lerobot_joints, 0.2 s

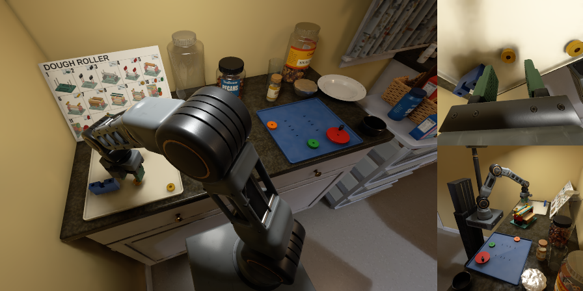R joints -43 23 101 0 56 69, 394 307 70, 0 0 -100, -44 -90 0, 45. Torso joints 520. Base. Camera 12 143 602, 59 -20 -78, -32 -95 0
{"j1.pos": -42.6, "j2.pos": 23.0, "j3.pos": 101.3, "j4.pos": 0.0, "j5.pos": 55.9, "j6.pos": 68.5, "grip.pos": 48, "t1.pos": 519.7, "forward.pos": 0.0, "left.pos": 0.0, "turn_left.pos": 0.0}

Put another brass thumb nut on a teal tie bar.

{"j1.pos": -42.6, "j2.pos": 23.5, "j3.pos": 101.6, "j4.pos": 0.0, "j5.pos": 55.1, "j6.pos": 68.3, "grip.pos": 49, "t1.pos": 519.7, "forward.pos": 0.1, "left.pos": 0.0, "turn_left.pos": 0.0}
